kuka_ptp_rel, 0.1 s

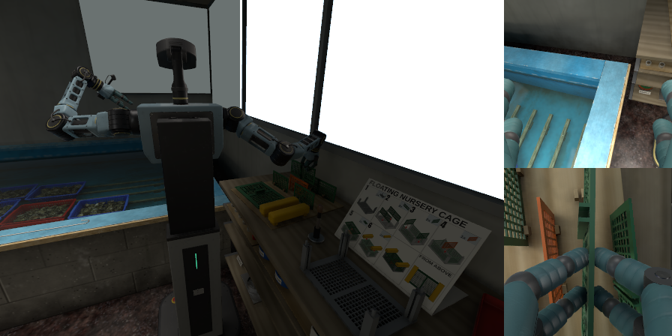R joints -46 38 78 80 -108 88 -154, 138 -711 178, 37 -3 -93, 5 -100 5, 0, tips 19 -5 131, 19 10 131, -19 7 131, -19 -7 130. L joints 65 64 -21 95 -67 91 -131, 493 273 538, 37 -71 -60, -93 -33 -17, 112, tips 19 66 131, 19 -66 131, -19 -66 131, -19 66 131. Torso joints 841. Base. Camera -977 45 641, 89 -32 -34, -33 -94 2

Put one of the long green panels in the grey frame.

R: PTP_REL {A1 -1.91, A2 -1.97, A3 2.69, A4 4.87, A5 -0.81, A6 1.93, A7 4.95}
R: GRIP(0.5)
